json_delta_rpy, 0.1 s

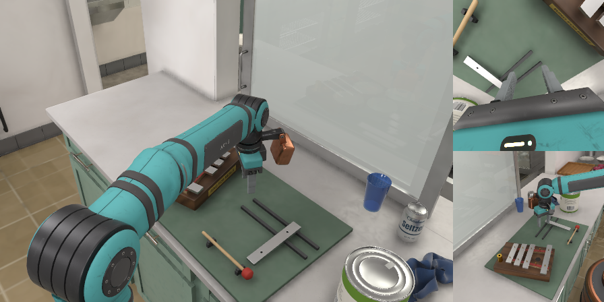R 588 163 127, 6 -1 -100, 55 83 2, 53. Camera -77 -397 865, 58 56 -59, 70 -71 1

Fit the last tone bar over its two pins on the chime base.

{"arm": {"position": {"x": -7.6, "y": -22.1, "z": -3.8}, "rotation": {"roll": -0.2, "pitch": 0.0, "yaw": 3.9}}}
